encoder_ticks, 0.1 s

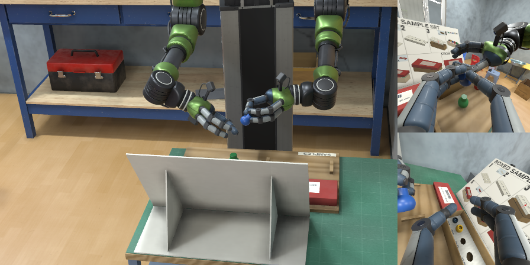R joints 14 -4 88 59 -95 -23, 520 -113 168, 69 68 -25, 70 -53 48, 24, tips 0 -21 145, 12 19 147, -12 20 147. L joints -11 -11 81 93 -80 -17, 440 -49 173, 64 -77 -4, -77 -64 4, 3, tips 0 12 144, 12 -4 143, -12 -13 147. Torso joints 816. Base. Camera 2076 -109 1074, -86 -5 -50, -2 100 -7
2204,1997,3055,2724,972,1784,24,0,-21,145,12,19,147,-12,20,147,1923,1926,2965,3112,1139,1852,3,0,12,144,12,-4,143,-12,-13,147,816,0,0,2048

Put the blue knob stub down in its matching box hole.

2228,2016,2987,2764,954,1598,23,0,-21,145,12,20,146,-12,20,147,1945,1941,2921,3186,1092,1808,0,0,4,141,12,-4,143,-12,0,142,816,0,0,2048
